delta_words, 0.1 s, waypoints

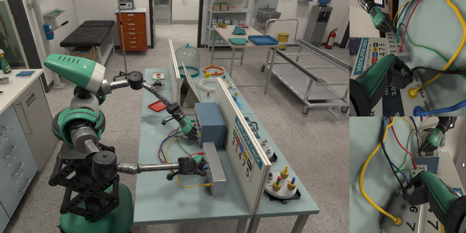R 149 895 888, 64 77 6, -8 -1 100, 1, tips 17 36 124, 18 60 125, 7 45 62, -10 43 56, -22 42 51. L 127 897 1182, 66 74 10, -15 0 99, 1, tips 17 -37 124, 18 -60 126, 7 -45 62, -10 -43 55, -22 -42 51. Base. Camera 953, 0 53 85, 100 -1 0

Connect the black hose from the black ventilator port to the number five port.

R right 3 down 1 tipaway 0 close 1t501525489i503474488m500499500r500500500l500500500 L right 4 down 1 away 1 tipaway 0 close 1t502472487i502527488m500500501r500500500l500500500 B501500500
